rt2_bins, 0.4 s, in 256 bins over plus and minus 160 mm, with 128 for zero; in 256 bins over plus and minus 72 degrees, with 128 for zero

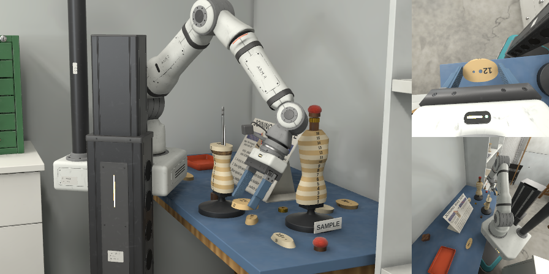R -338 -380 114, -28 46 -85, 85 53 1, 81. Base. Camera -1707 -550 495, 97 19 -17, 19 -98 1

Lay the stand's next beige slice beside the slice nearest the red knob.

0 116 110 70 128 128 128 89 128 128 128
